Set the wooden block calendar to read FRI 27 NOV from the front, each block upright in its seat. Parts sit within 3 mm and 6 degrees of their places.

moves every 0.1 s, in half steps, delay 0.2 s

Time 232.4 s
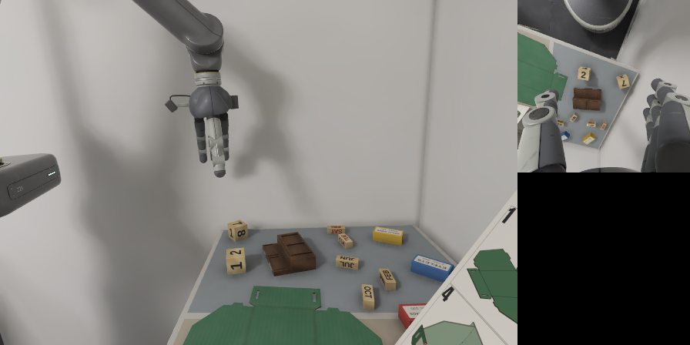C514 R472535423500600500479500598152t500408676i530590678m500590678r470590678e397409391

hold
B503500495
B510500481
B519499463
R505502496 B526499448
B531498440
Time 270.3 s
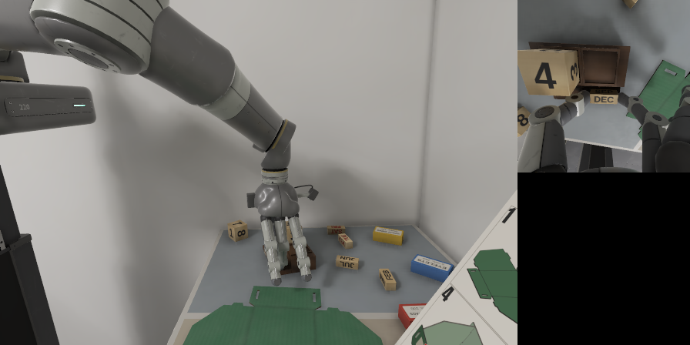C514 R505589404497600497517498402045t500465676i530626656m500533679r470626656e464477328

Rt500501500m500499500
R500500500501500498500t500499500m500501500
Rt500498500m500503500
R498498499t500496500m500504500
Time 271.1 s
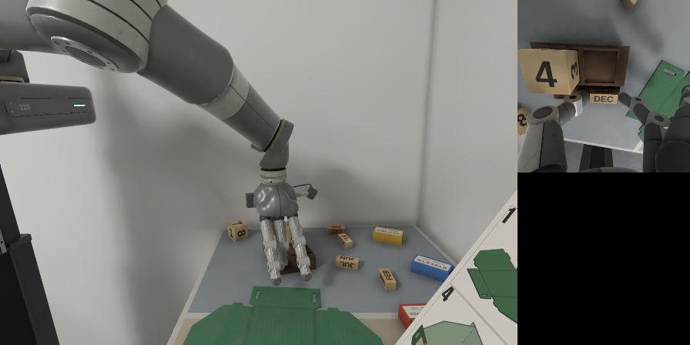C514 R505589404499600498517498402055t500460676i530626656m500539679r470626656e464477327

R494468513498510506500e510480511
R484462532497526515500e519476529
R472464551495542526500e528478549
R461472568497556534500
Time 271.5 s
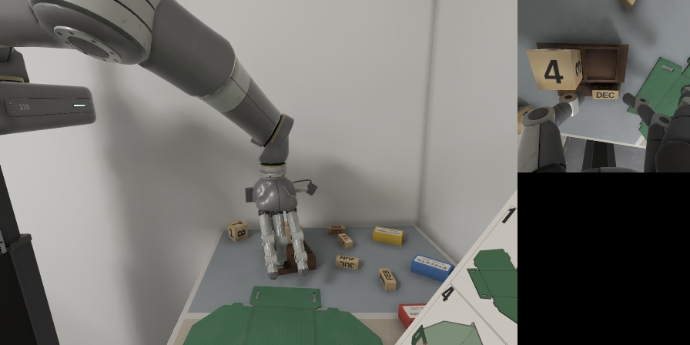C514 R504585405497600497514498401067t500454676i530625656m500545678r470625656e465474328

R456478576504564538500
R453478577508566539500
R451478576513566539500e500522504
R450480577518568538500e487538480
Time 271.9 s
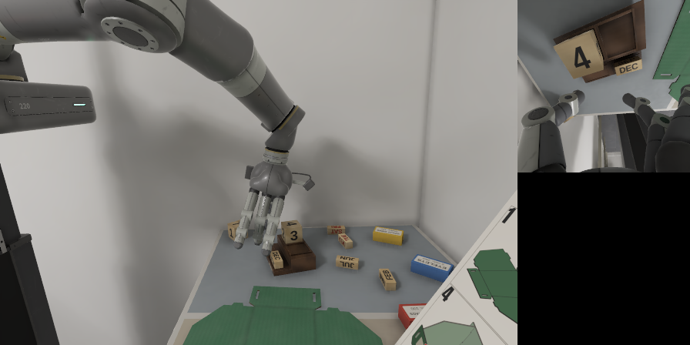C514 R496579419474596503475496403067t500454676i530625656m500545678r470625657e470470338

R451484573523564534500e475548460
R459496560523554527500e470552457
R468512546519542519500e469556463
R480526528514526511500e476548478
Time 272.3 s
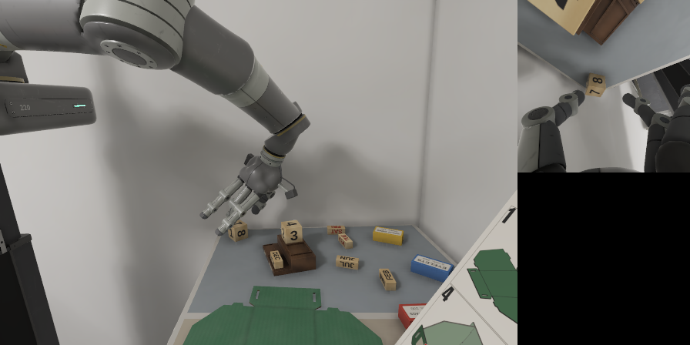C514 R485574436457584532432494427067t500454676i530625656m500545678r470625657e468477336

R491534513e487536494
R498528503502504501500
R498518499
hold
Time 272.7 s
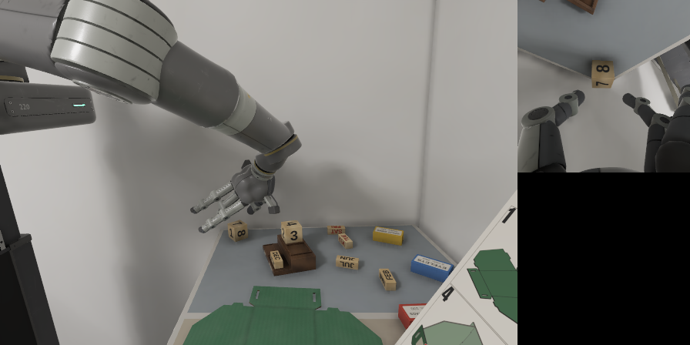C514 R481579444458577549419493441068t500454676i530625656m500545678r470625657e464486331

hold
hold
hold
hold
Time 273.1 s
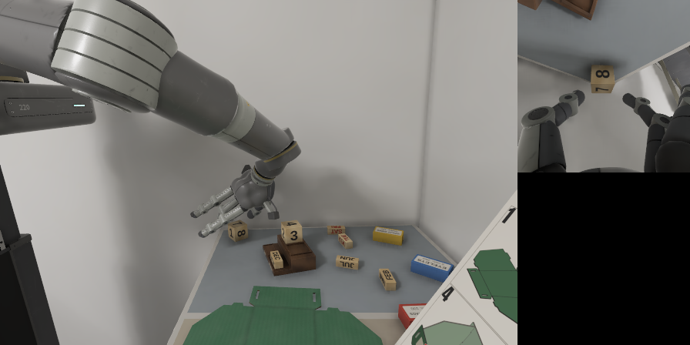C514 R480581443458576549419493442068t500454676i530625656m500545678r470625657e464488332

R499516502t500505500m500495500
R499530502
R499536502t500505500m500495500
R500534500t500505500m500495500
R500524500t500505500m500495500
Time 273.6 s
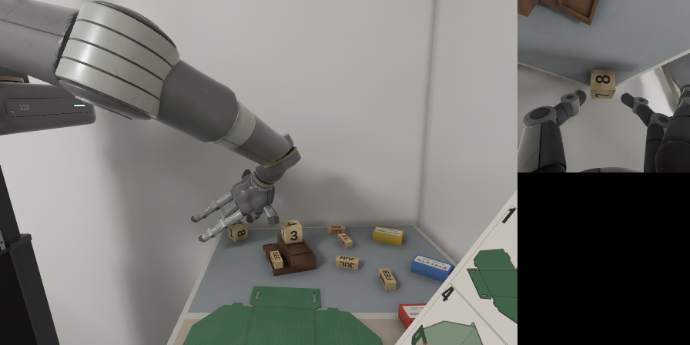C514 R480585444458576549419493442060t500457676i530625656m500541678r470625657e464490333

R500512500t500506500m500495500
R500504500t500506500m500495500
Rt500506500m500495500
Rt500506500m500495500
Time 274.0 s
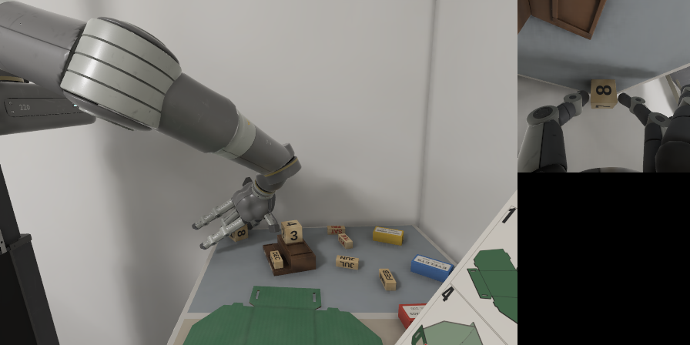C514 R480590444458576549419493442050t500463676i530625656m500536678r470625657e463493334

Rt500506500m500495500
Rt500501500m500499500
Rt500508497i500496503m500487496r500498502
Rt500516494i500493506m500475491r500494505
R499498497t500522492i500493506m500467487r500492507
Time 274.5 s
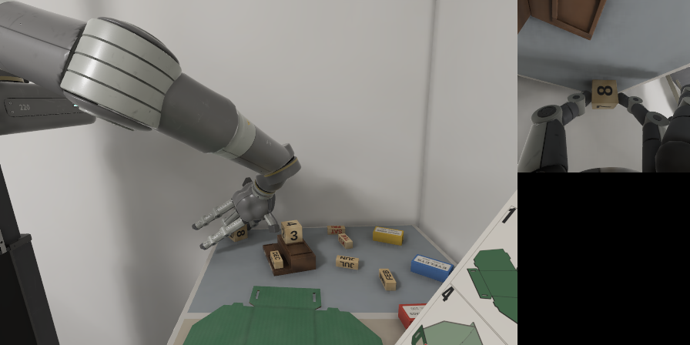C514 R480590444458577549419493442041t500468677i530625656m500532679r470625657e463493334

R497484491495500497500i500492506m500468488r500492506
R496470481488498492500i500492506r500492506
R493464460476494482500i500492506r500492506e520414491
R487464439462492473500i500492505r500492505e524388499
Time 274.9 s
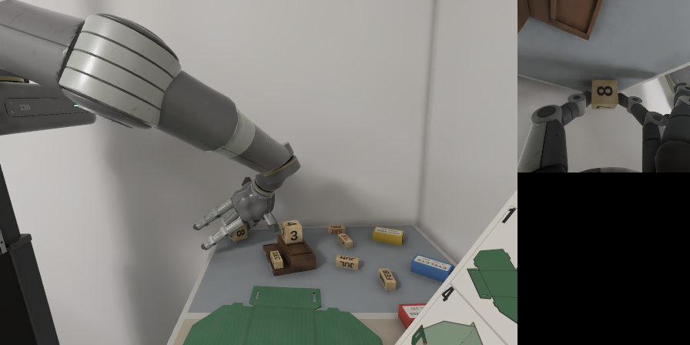C514 R480588443459578548419493442038t500469675i530617663m500530677r470618663e463491333

R484472425454490468500i500492505r500492505e525380513
R479482418449488465500i500492505r500493505
R477490409442486458500i500492505r500492504e530368572
R475496401438486453500i500492504r500495503e529384599
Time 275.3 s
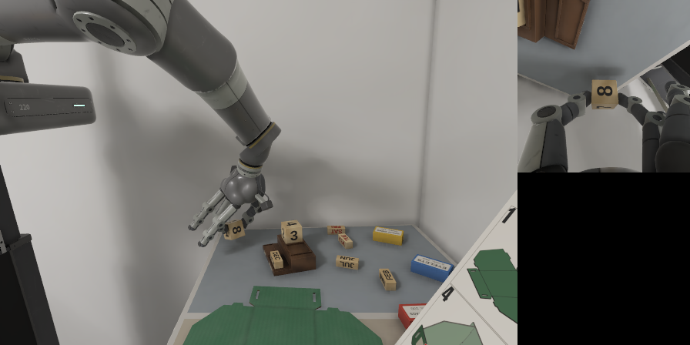C514 R478582430473593524420493440038t500469675i530607670m500530677r470607670e468468332

R475502398439488451500r500499500e527418617
R478508401441488451500i500496502r500498501e526456633
R480514409446488454500i500497501e524496644
R482518417453488455500e519530645
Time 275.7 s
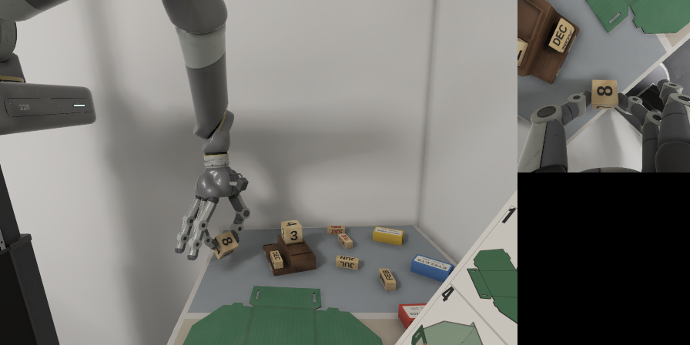C514 R473581408506598481424492436038t500469675i530598675m500530677r470601674e474445350

R484526425458490459500e511554645
R486528434462492464500e502574634
R490528453472494473500
R494526472482496484500
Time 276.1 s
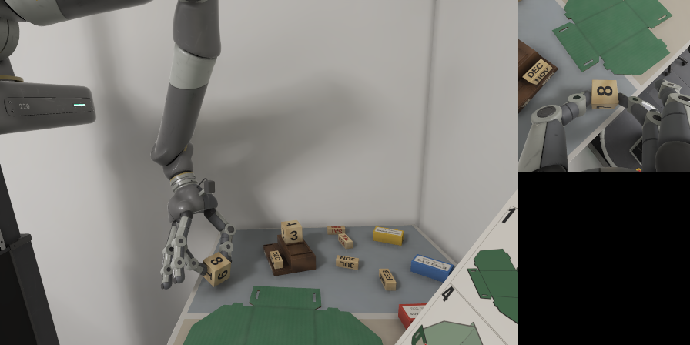C514 R469585389538579451427494432038t500469675i530595676m500530677r470599675e478449379

R497518486489498491500
R499510494
R498506499
hold
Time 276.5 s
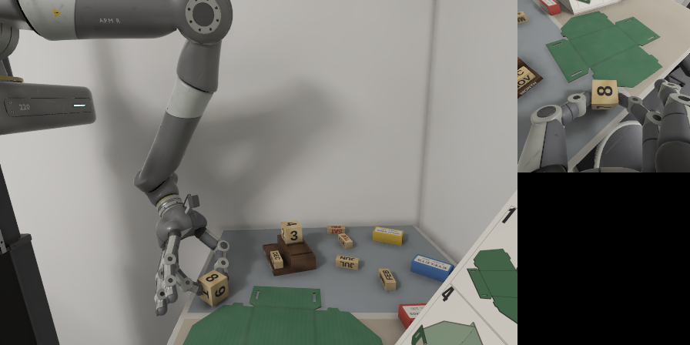C514 R468589381551564443428495431038t500469675i530595676m500530677r470599675e477460395

hold
R500498500501500503500t500517495m500474491r500499500
R500498500502500504500t500506499m500490498
Rt500499500m500501500r500501500
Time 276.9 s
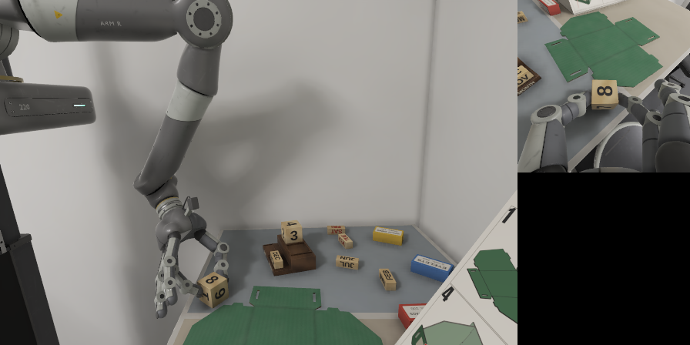C514 R468590381551564442428494431038t500469675i530595676m500530677r470599675e477461395

Rt500498500m500502500r500501500
Rt500497500m500503500
R500498500t500496500m500503500
Rt500488500i500514493m500511500r500511493
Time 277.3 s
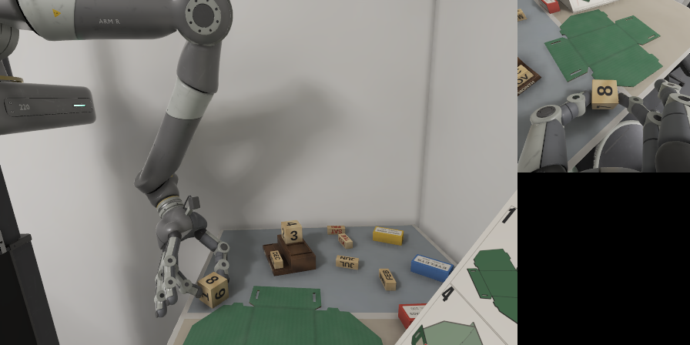C514 R468590381550565443428494431042t500467676i530595676m500533678r470600675e477460394

R498494499t500488500i500517491r500514491
R498480499i500517490r500515490
R502464501500506500500i500516489r500515489e500468488
R504456500501520498500i500513490r500512491
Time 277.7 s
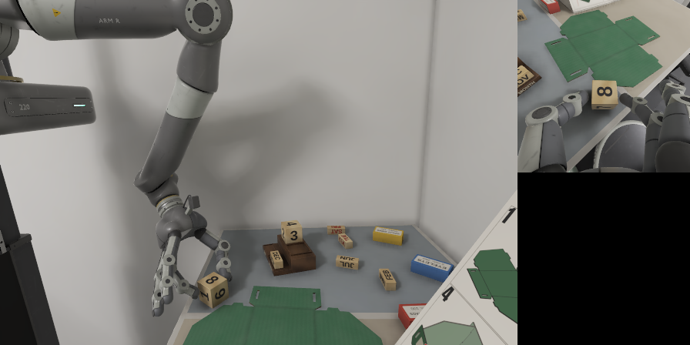C514 R468589381550565443428494431059t500459676i530605671m500541678r470607670e477460394

R507458500503536499500i500509492r500508493
R511466502503554499500i500505496e499456471
R512478503504570500500r500501499e500470462
R515488503504576500500i500501499r500503497e502482461
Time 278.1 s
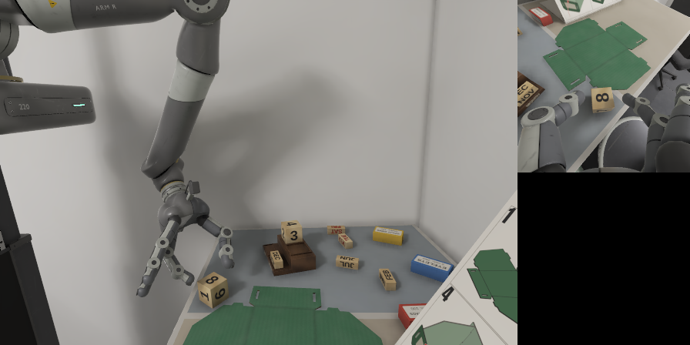C514 R469581381541566437419495442066t500454676i530621660m500544678r470624658e477450390

R516494501504578498500r500503497e502492463
R514496500504578498500i500501499r500505496e503502459
R514500500504578498500i500505496e502502456
R514504497502576497500i500505496r500505496e502510456
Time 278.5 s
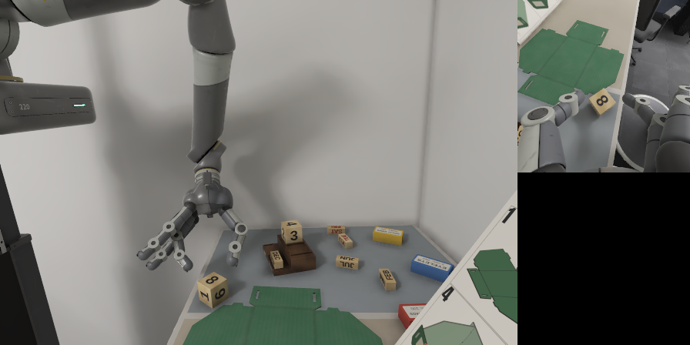C514 R470577381503568427400497493067t500454676i530622660m500544678r470620661e477445382

R514508497502572497500i500502498r500504496e502516456
R509514497502560497500r500502498e502518461
R508516495500544496500e501516469
R504514498499526497500i500502498
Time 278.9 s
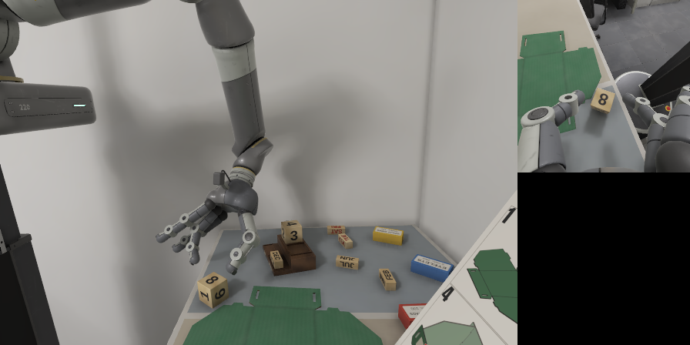C514 R473578382464570438413499549067t500454676i530625657m500544678r470624658e478448373

R501510498
hold
hold
hold
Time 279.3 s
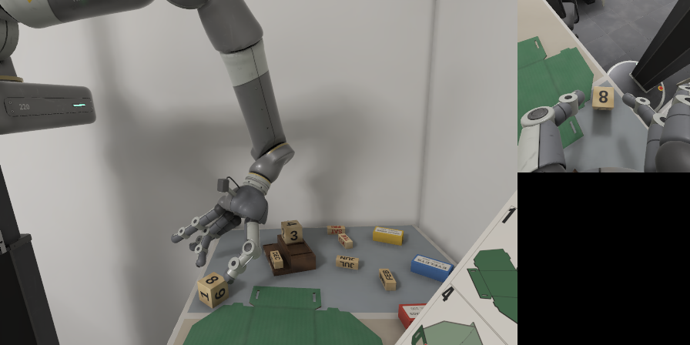C514 R473581381452571448426500567067t500454676i530623659m500544678r470625657e478451369

hold
hold
R497516501t500505500i500502498m500495500
R497530501500502500500
R499536502t500505500m500495500
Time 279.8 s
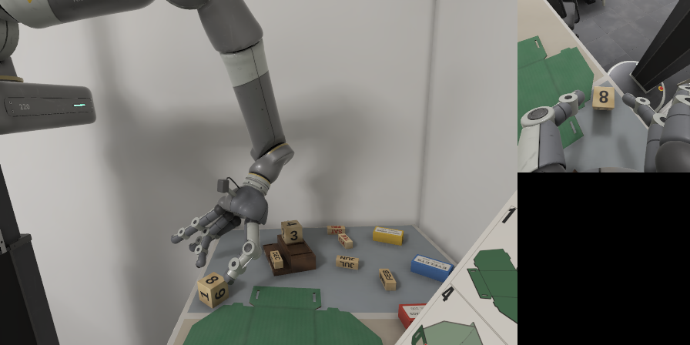C514 R473581381453571447426500567067t500454676i530623659m500544678r470625657e478451369

R501534503t500505500m500495500
R500524500t500505500m500495500
R499512497t500505500m500495500
Rt500505500m500495500
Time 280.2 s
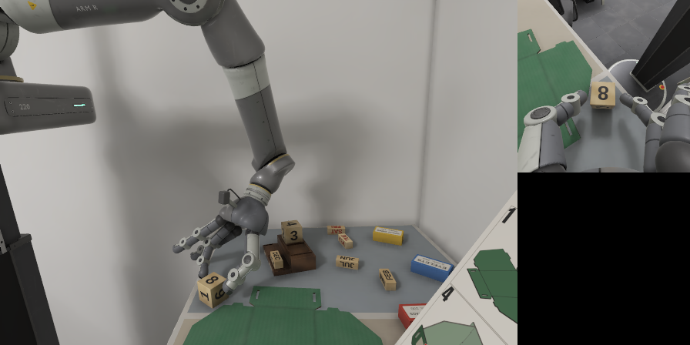C514 R473588382452570448426500568056t500459676i530622660m500539678r470625657e478457371

Rt500505500m500495500
R500500500t500505500m500495500
Rt500505500m500495500
Rt500501500m500499500
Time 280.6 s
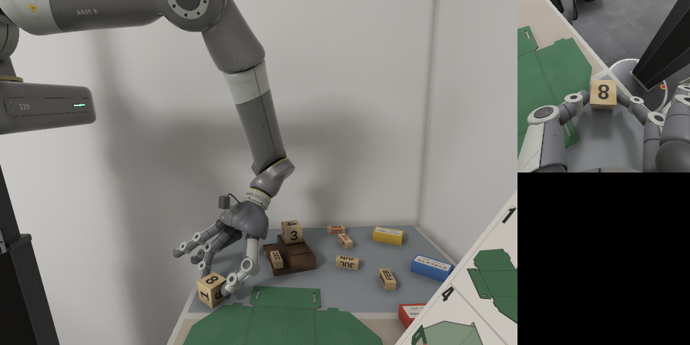C514 R473590381452571448426500568045t500464676i530622660m500532678r470625657e478458371

Rt500508498i500501499m500488497r500497503
Rt500515495i500498502m500476492r500493506
R502498501503500499500t500522493i500494505m500468488r500493506
R507484504508496495500t500521493i500492506r500492506e499482480
R517470511514490490500t500522493i500491507m500468488r500492506
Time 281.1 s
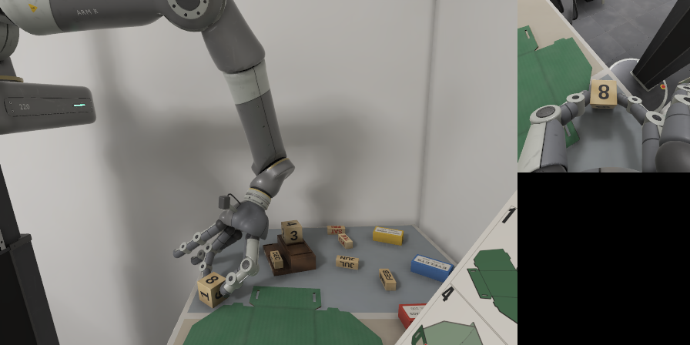C514 R473590381452571448426500568039t500467676i530621661m500529678r470623659e478458371

R536462518530480479500i500493505r500492506
R552462526544472471500i500494504r500492505
R560464529554468471500t500521493r500492505e468438391
R562468530558466473500i500496502r500492505e458462373
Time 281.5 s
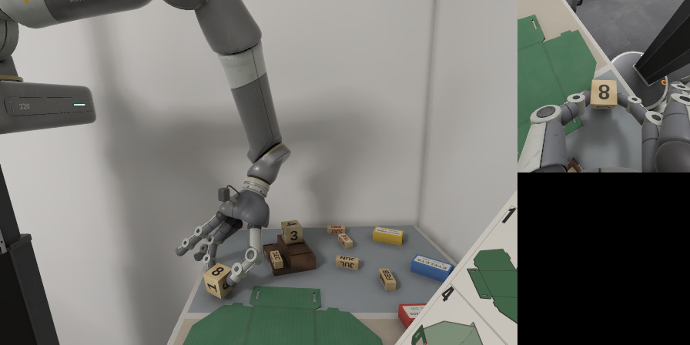C514 R478585384463581454421499561038t500468675i530612668m500529678r470613667e477449364

R561472527557468477500i500496502r500492505e451486369
R560474529557468482500i500495503r500493504e445512367
R558476528556468486500i500495503e439540368
R560478524557468489500e437570379
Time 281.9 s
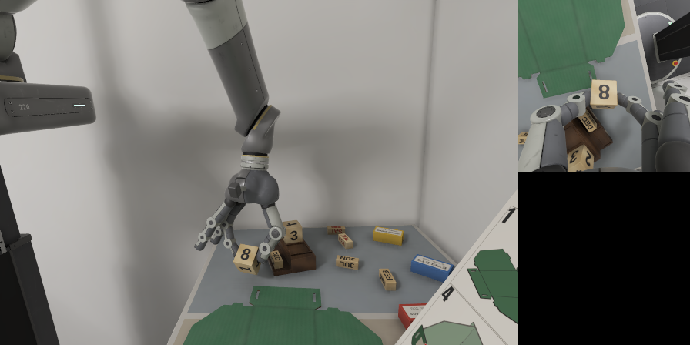C514 R492578391489598485408496538038t500468675i530605671m500529678r470603673e469440339

R560480522556470493500e440594397
R557482522555472495500e445612419
R557484522554472497500i500499500m500468487r500498500e452628445
R559484523552470500500e470638481
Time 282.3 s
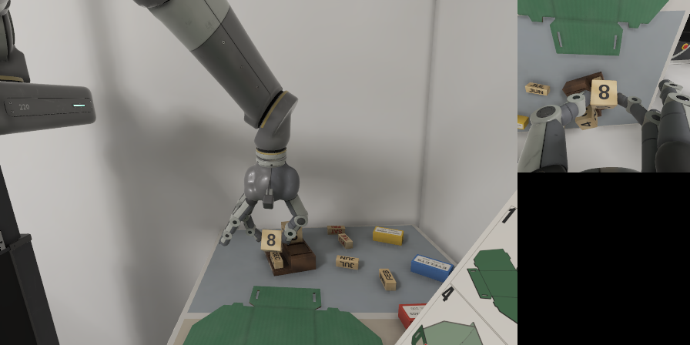C514 R504573398496597525401492512037t500468675i530601674m500529678r470599675e456453315

R551496521546474503500i500499500r500498501e487616509
R537514517536482504500i500497501r500498501e502594527
R520530513522490502500
R506540506509496501500i500496501
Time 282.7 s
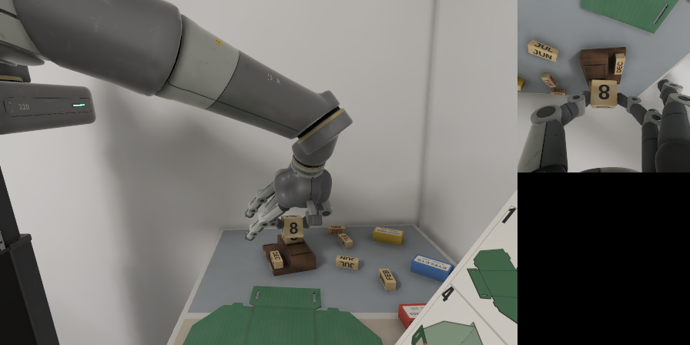C514 R516569403487581557401492488037t500468675i530599674m500529678r470597675e450479310

R501534503
R500522500
R500510500
hold
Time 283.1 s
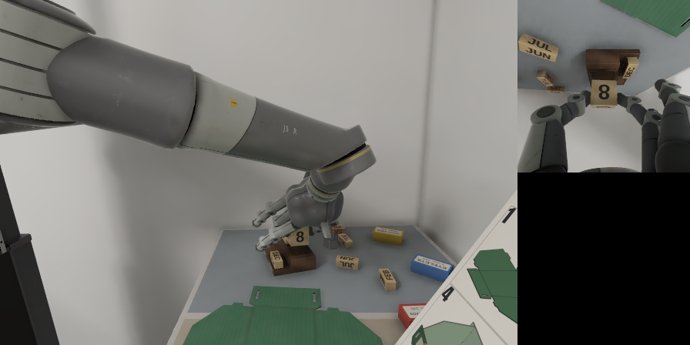C514 R519576405482575564402493482037t500468675i530595676m500529678r470595676e451490315

hold
hold
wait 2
Re504490500
R500500500e511480502
